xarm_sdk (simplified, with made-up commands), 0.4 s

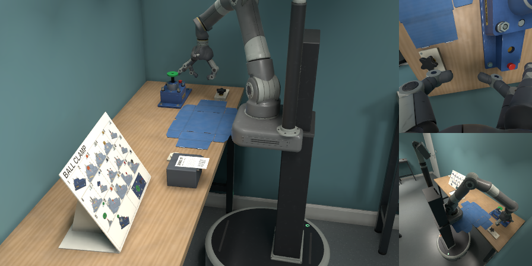R 418 -429 98, 2 -1 -100, 97 -23 2, 52, tips 0 -38 161, 30 125 157, 0 37 163, -30 125 157. Base. Camera -110 1823 953, 21 -87 -45, -97 -23 -1
arm.set_servo_cartesian([417.6, -429.2, 98.0, 179.1, 0.2, 76.7])
arm.set_gripper_position(288)
arm.move_thumb(0.0, -38.4, 160.6)
arm.move_index(30.3, 124.6, 156.9)
arm.move_middle(0.0, 36.5, 162.7)
arm.move_ring(-30.3, 124.8, 156.9)
base.move(0.0, 0.0, 0.0)

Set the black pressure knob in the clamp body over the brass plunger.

arm.set_servo_cartesian([328.0, -412.5, 103.4, 180.1, 0.1, 73.4])
arm.set_gripper_position(290)
arm.move_thumb(0.0, -38.5, 160.8)
arm.move_index(30.3, 124.7, 156.8)
arm.move_middle(0.0, 36.9, 162.8)
arm.move_ring(-30.3, 124.8, 157.1)
base.move(0.1, 0.0, 0.0)
